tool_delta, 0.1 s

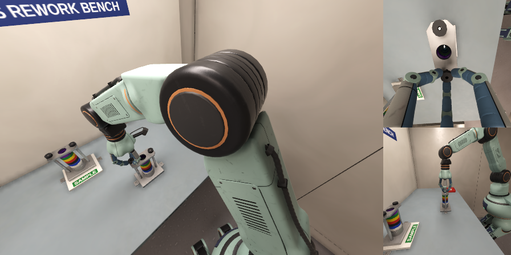R -248 486 301, -1 100 0, 12 0 -99, 19, tips 0 -18 146, 15 9 146, -15 8 146. Base. Camera 1515, 0 70 71, 100 0 0

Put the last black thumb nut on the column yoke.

R499501501500500500486t500512495i484492492m515491492 B500500500
